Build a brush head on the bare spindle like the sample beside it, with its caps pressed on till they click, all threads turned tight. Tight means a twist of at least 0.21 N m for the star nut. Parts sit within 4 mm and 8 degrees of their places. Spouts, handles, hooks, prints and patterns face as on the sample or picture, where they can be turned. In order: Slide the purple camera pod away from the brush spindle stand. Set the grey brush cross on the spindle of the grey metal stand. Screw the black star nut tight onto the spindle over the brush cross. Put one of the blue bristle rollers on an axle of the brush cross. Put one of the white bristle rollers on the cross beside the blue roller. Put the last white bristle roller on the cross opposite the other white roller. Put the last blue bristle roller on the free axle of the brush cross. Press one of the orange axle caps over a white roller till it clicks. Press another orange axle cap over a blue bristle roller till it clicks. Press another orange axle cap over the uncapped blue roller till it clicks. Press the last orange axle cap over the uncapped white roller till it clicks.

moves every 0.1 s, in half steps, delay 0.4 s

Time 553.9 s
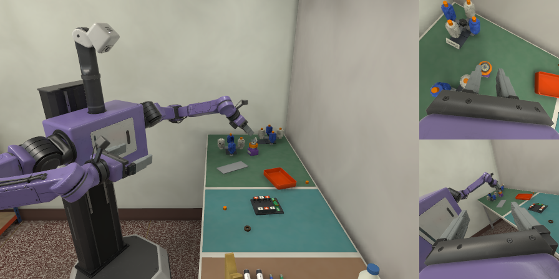C523 R444589439549507587586512450094e334591381 L552633585563575521531500405034e448615619

L600520377498524500500
L598522377498526500500
L597522375498526500500
L597524375498526500500
L599522373498524500500
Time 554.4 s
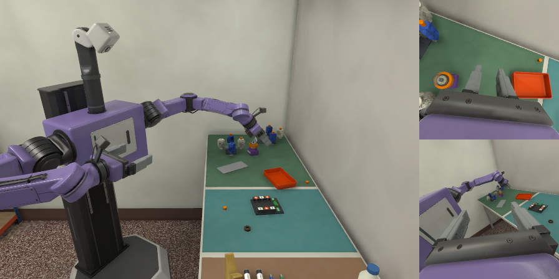C523 R444589439549507587586512450094e334591381 L569637564564576513518501402034e469597612

L599524373498524500500
L597528373498524498500
L592534377498524498500
L582540388498522498500
L568546410498518500500
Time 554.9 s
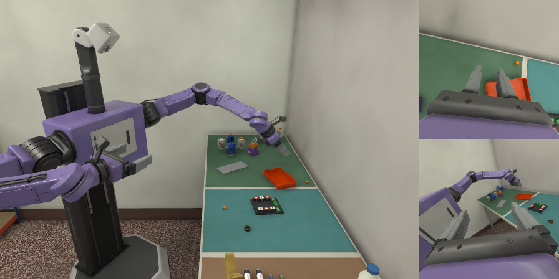C523 R444589439549507587586512450094e334591381 L589641540565576502502501400034e487580591

L550550435498514500500
L531548461
L517540482
L507526493500502498500
hold
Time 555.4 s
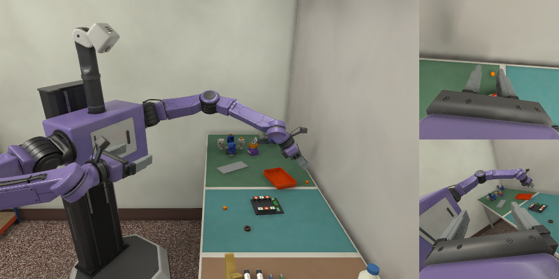C523 R444589439549507587586512450094e333591381 L604647520564577493489501401034e498585565

hold
hold
hold
L500514500
L500528500
